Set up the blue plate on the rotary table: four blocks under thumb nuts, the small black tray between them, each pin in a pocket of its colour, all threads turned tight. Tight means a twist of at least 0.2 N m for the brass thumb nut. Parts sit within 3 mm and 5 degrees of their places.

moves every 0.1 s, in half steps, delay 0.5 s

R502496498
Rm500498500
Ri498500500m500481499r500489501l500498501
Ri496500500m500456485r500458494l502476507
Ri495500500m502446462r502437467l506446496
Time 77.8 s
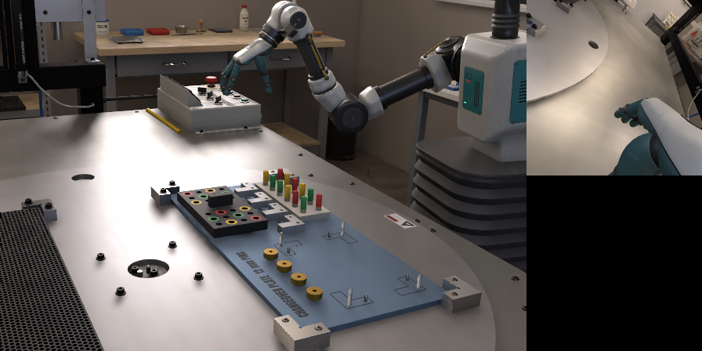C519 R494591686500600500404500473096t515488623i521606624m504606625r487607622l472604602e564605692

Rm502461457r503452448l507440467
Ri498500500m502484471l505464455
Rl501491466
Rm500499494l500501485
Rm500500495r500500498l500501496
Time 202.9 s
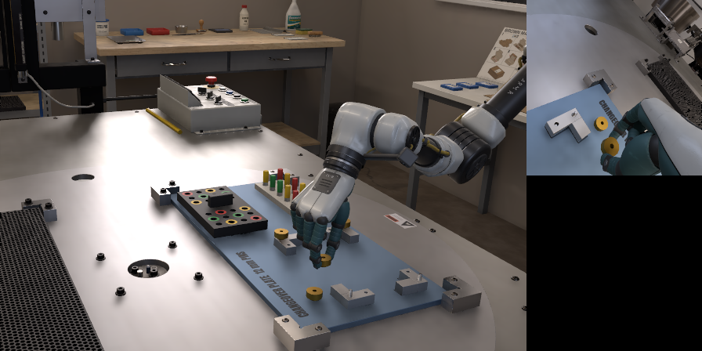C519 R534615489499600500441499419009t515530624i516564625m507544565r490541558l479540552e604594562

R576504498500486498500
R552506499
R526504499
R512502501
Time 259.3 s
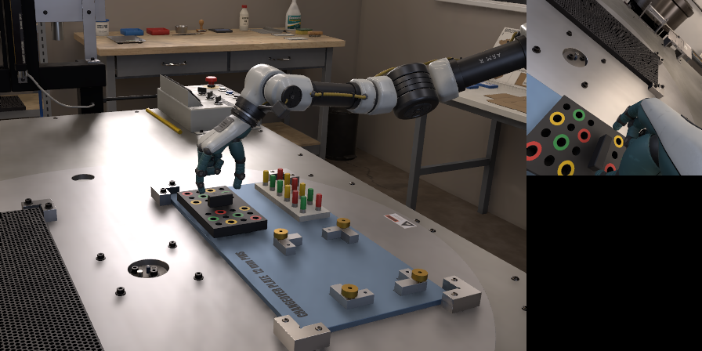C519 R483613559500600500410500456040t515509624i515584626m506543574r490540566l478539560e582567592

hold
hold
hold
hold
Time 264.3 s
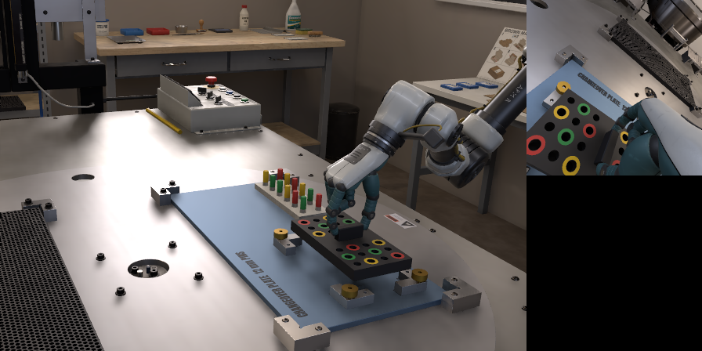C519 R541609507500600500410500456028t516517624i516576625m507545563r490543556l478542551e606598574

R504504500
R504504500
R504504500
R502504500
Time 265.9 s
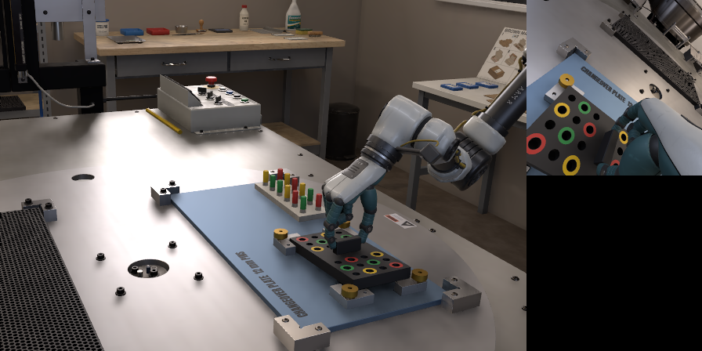C519 R541615507500600500410500456028t515518624i516576625m507545563r490543556l478542551e608600575

hold
hold
hold
R504496498
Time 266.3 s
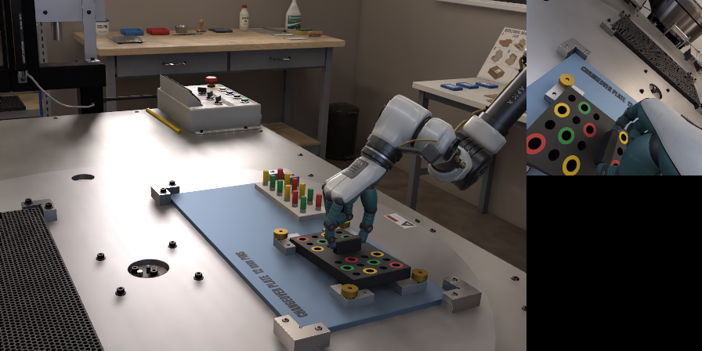C519 R541615507500600500410500456028t515518624i516576625m507545563r490543556l478542551e608600575

R504498498
R504500498
R504502500
R504506500
R504508500
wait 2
R504490498
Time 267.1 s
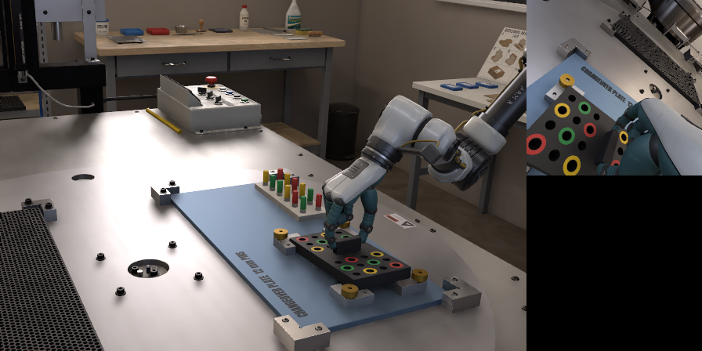C519 R541615507500600500410500456028t515518624i516576625m507545563r490543556l478542551e608600575

R504474498
R502460498
R502454500
R504464502
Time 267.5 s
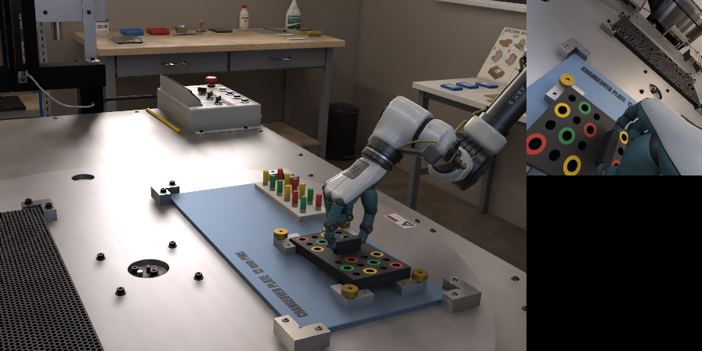C519 R541615507499600500410499456028t515518624i516576625m507545563r490543556l478542551e608600576

R504478502
hold
hold
hold
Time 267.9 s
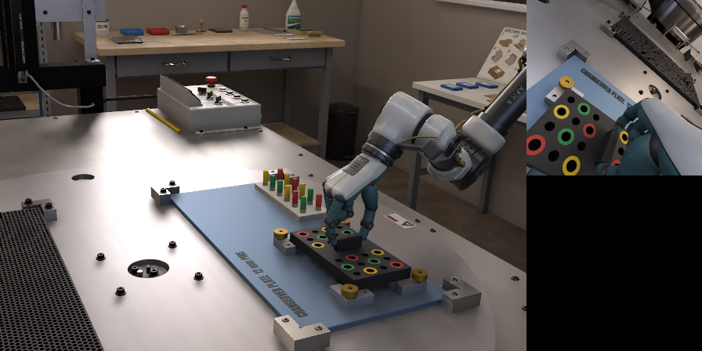C519 R541613506500600500410500456028t516518624i516576625m507545563r490543556l478542551e607599575

hold
hold
R502492500
hold
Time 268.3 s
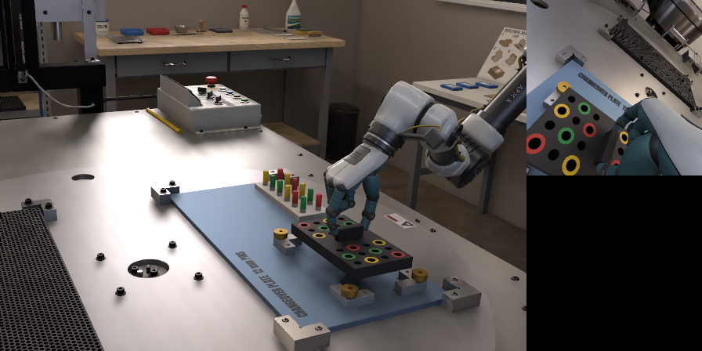C519 R541609506500600500410500456028t516518624i516576625m507545563r490543556l478542551e606598574

hold
hold
hold
hold
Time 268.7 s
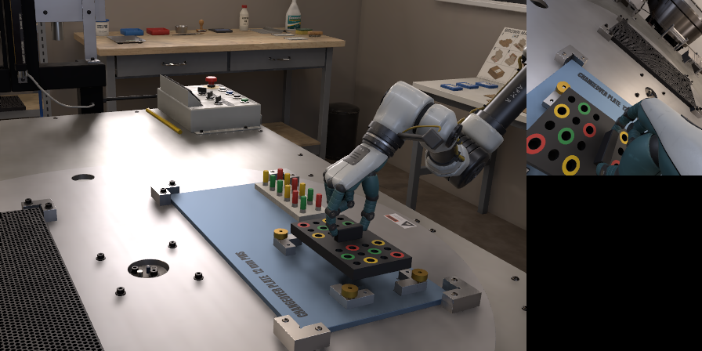C519 R541609506500600500410500456028t516518624i516576625m507545563r490543556l478542551e606598574

hold
R504494500
R504500500
R504504500
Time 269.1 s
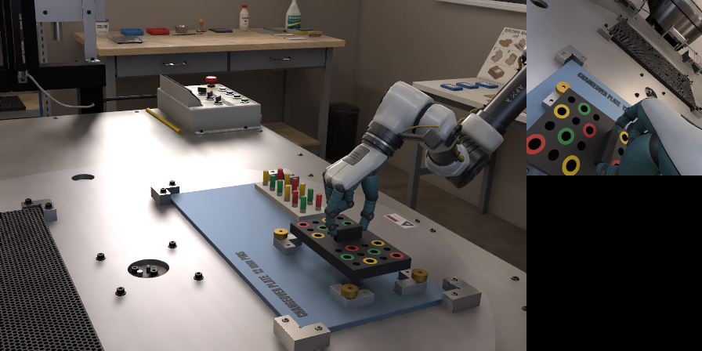C519 R541609506500600500410500456028t516518624i516576625m507545563r490543556l478542551e606598574

R504506500
R502504500
R502504500
R504504500
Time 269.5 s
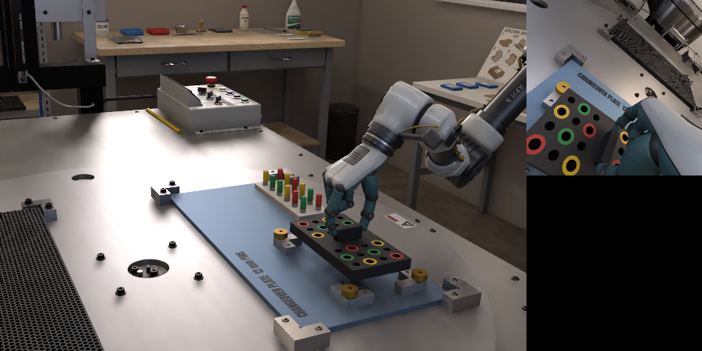C519 R541609506500600500410500456028t516518624i516576625m507545563r490543556l478542551e606598574

R504504500
R504504500
R502504500
R504506502
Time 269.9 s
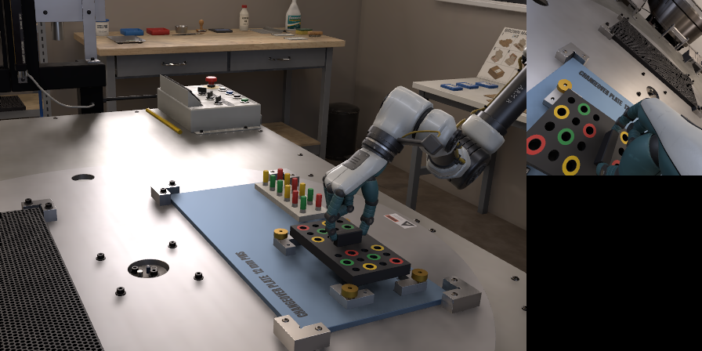C519 R541612506500600500410500456028t516518624i516576625m507545563r490543556l478542551e607599575

R504506500
R504506500
R504506500
R504508500
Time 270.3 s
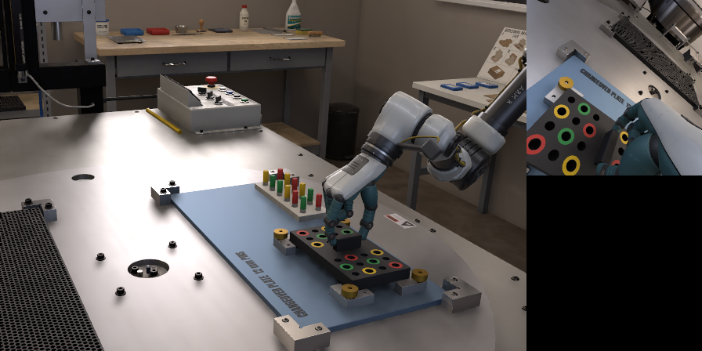C519 R541614506500600500410500456028t516518624i516576625m507545563r490543556l478542551e608599575

R502494500
R502492498
hold
hold
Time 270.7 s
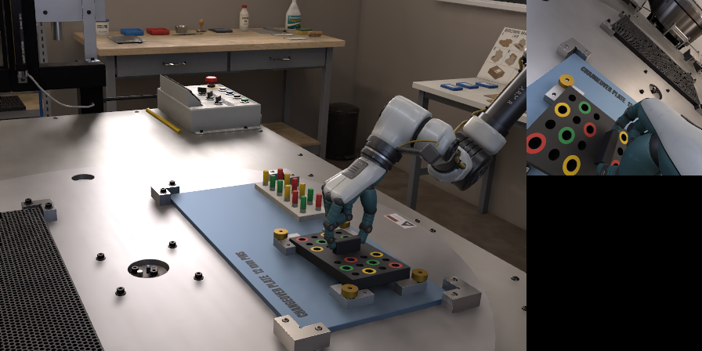C519 R541615507500600500410500456028t515518624i516576625m507545563r490543556l478542551e608600575

hold
hold
R504494498
R504496498
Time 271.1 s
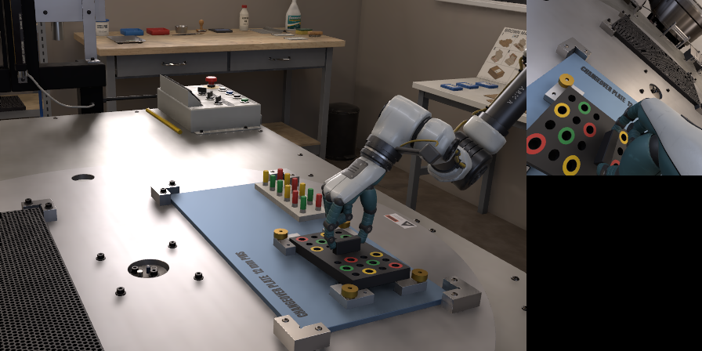C519 R541615507500600500410500456028t515518624i516576625m507545563r490543556l478542551e608600575

R504500498
R504502500
R504504500
R504506498
hold
R504506498
hold
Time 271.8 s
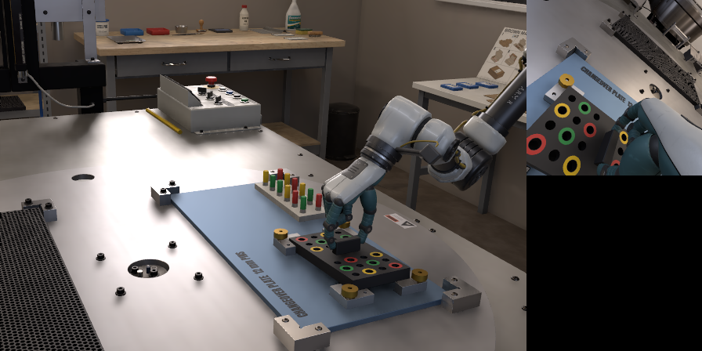C519 R541615507500600500410500456028t515518624i516576625m507545563r490543556l478542551e608600575

hold
R504490500
R504474500
R504458498
R502450498
R504464500
hold
